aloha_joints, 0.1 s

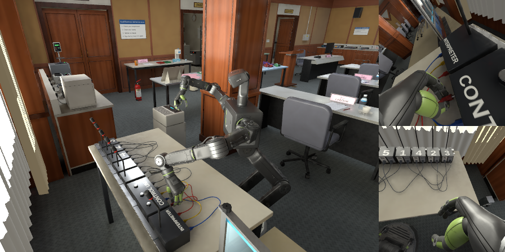R joints 136 80 -111 105 -68 88 -141, 383 -341 1079, -34 36 -87, 93 0 -37, 44, tips 15 17 124, 24 76 125, 7 77 125, -10 41 66, -21 39 60. L joints 100 47 -123 77 -93 100 -24, 468 436 844, 1 1 -100, 63 -78 0, 8, tips 15 -34 125, 24 -56 125, 6 -56 125, -10 -43 56, -22 -42 51. Torso joints 365. Base. Camera 460 1294 1642, -7 -91 -40, -100 8 0
[1.746, 0.825, -2.154, 1.347, -1.618, 1.746, -0.418, 0.08, 0.015, -0.034, 0.125, 0.024, -0.056, 0.125, 0.006, -0.056, 0.125, -0.010, -0.043, 0.056, -0.022, -0.042, 0.051, 2.368, 1.392, -1.933, 1.835, -1.195, 1.543, -2.468, 0.46, 0.015, 0.017, 0.124, 0.024, 0.076, 0.125, 0.007, 0.077, 0.125, -0.010, 0.041, 0.066, -0.021, 0.039, 0.060, 0.365, 0.000, 0.000, 0.000]

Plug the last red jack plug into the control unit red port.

[1.736, 0.808, -2.152, 1.302, -1.619, 1.740, -0.445, 0.00, 0.019, -0.069, 0.108, 0.020, -0.039, 0.117, 0.005, -0.040, 0.116, -0.011, -0.042, 0.056, -0.021, -0.041, 0.051, 2.367, 1.390, -1.933, 1.834, -1.195, 1.543, -2.468, 0.47, 0.015, 0.017, 0.124, 0.024, 0.076, 0.125, 0.006, 0.077, 0.125, -0.010, 0.041, 0.066, -0.021, 0.039, 0.060, 0.365, 0.000, 0.000, 0.000]
